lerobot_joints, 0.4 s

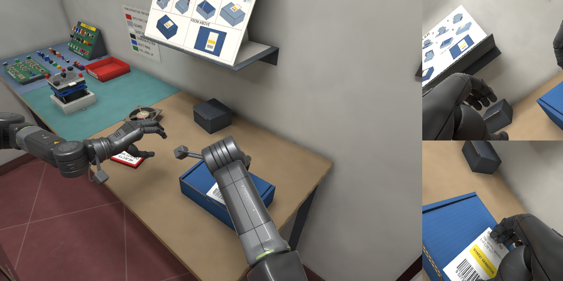R joints 73 37 -70 101 53 -69 37, 550 -98 92, 2 1 -100, 90 43 2, 70, tips 15 4 124, 21 89 125, 4 89 126, -13 89 122, -28 91 108. L joints 58 51 -77 136 -18 -72 82, 484 117 152, 70 -13 -70, -69 12 -71, 50, tips 15 -14 124, 21 -79 125, 4 -79 125, -12 -80 121, -28 -82 109. Torso joints 252. Base. Camera 167 -395 643, 56 52 -64, 66 -75 -3
{"right_j1.pos": 73.3, "right_j2.pos": 37.3, "right_j3.pos": -69.6, "right_j4.pos": 101.3, "right_j5.pos": 52.7, "right_j6.pos": -68.6, "right_j7.pos": 36.7, "right_grip.pos": 73, "right_thumb_x.pos": 15.1, "right_thumb_y.pos": 4.3, "right_thumb_z.pos": 124.2, "right_index_x.pos": 21.2, "right_index_y.pos": 89.4, "right_index_z.pos": 125.4, "right_middle_x.pos": 3.9, "right_middle_y.pos": 88.7, "right_middle_z.pos": 125.7, "right_ring_x.pos": -12.5, "right_ring_y.pos": 89.3, "right_ring_z.pos": 122.0, "right_little_x.pos": -27.6, "right_little_y.pos": 91.5, "right_little_z.pos": 108.5, "left_j1.pos": 57.7, "left_j2.pos": 50.7, "left_j3.pos": -77.0, "left_j4.pos": 135.8, "left_j5.pos": -17.7, "left_j6.pos": -72.0, "left_j7.pos": 82.4, "left_grip.pos": 52, "left_thumb_x.pos": 15.3, "left_thumb_y.pos": -14.4, "left_thumb_z.pos": 123.9, "left_index_x.pos": 21.2, "left_index_y.pos": -78.9, "left_index_z.pos": 124.9, "left_middle_x.pos": 3.9, "left_middle_y.pos": -79.5, "left_middle_z.pos": 125.2, "left_ring_x.pos": -12.1, "left_ring_y.pos": -79.8, "left_ring_z.pos": 121.5, "left_little_x.pos": -27.7, "left_little_y.pos": -82.1, "left_little_z.pos": 109.3, "t1.pos": 252.4, "forward.pos": 0.0, "left.pos": 0.0, "turn_left.pos": 0.0}

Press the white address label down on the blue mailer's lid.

{"right_j1.pos": 71.6, "right_j2.pos": 37.2, "right_j3.pos": -70.3, "right_j4.pos": 100.7, "right_j5.pos": 51.0, "right_j6.pos": -66.8, "right_j7.pos": 37.2, "right_grip.pos": 73, "right_thumb_x.pos": 15.2, "right_thumb_y.pos": 4.3, "right_thumb_z.pos": 124.2, "right_index_x.pos": 21.2, "right_index_y.pos": 89.6, "right_index_z.pos": 125.4, "right_middle_x.pos": 3.9, "right_middle_y.pos": 88.9, "right_middle_z.pos": 125.7, "right_ring_x.pos": -12.5, "right_ring_y.pos": 89.5, "right_ring_z.pos": 122.0, "right_little_x.pos": -27.6, "right_little_y.pos": 91.3, "right_little_z.pos": 108.6, "left_j1.pos": 57.6, "left_j2.pos": 50.7, "left_j3.pos": -77.0, "left_j4.pos": 135.5, "left_j5.pos": -17.7, "left_j6.pos": -71.8, "left_j7.pos": 82.5, "left_grip.pos": 52, "left_thumb_x.pos": 15.4, "left_thumb_y.pos": -14.5, "left_thumb_z.pos": 123.9, "left_index_x.pos": 21.2, "left_index_y.pos": -79.0, "left_index_z.pos": 124.9, "left_middle_x.pos": 3.9, "left_middle_y.pos": -79.5, "left_middle_z.pos": 125.1, "left_ring_x.pos": -12.1, "left_ring_y.pos": -79.9, "left_ring_z.pos": 121.4, "left_little_x.pos": -27.9, "left_little_y.pos": -81.6, "left_little_z.pos": 109.2, "t1.pos": 252.8, "forward.pos": 0.0, "left.pos": 0.0, "turn_left.pos": 0.0}
